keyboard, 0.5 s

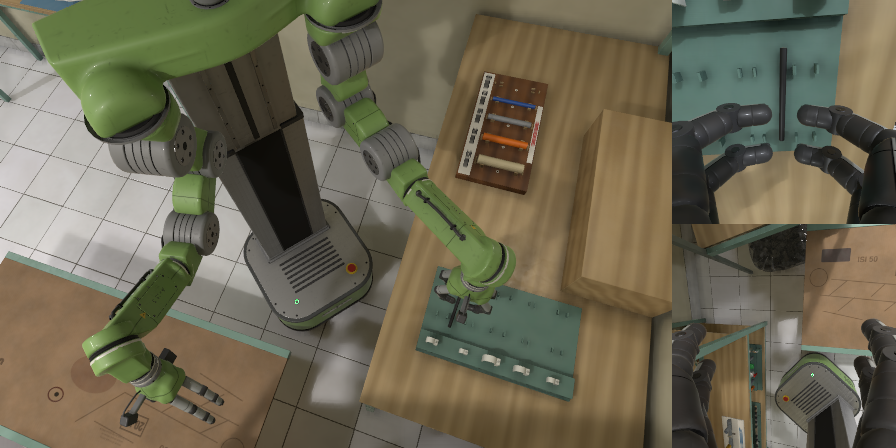R -380 957 44, 13 95 -27, -94 21 28, 126, tips 18 -74 147, 18 74 147, -18 74 147, -18 -74 147. L 220 1018 264, 0 100 0, -91 0 41, 18, tips 18 17 131, 18 -17 131, -18 -17 130, -18 17 130. Base. Camera 1094, -6 91 41, 100 7 0

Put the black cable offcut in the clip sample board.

L> d2 f37 w1
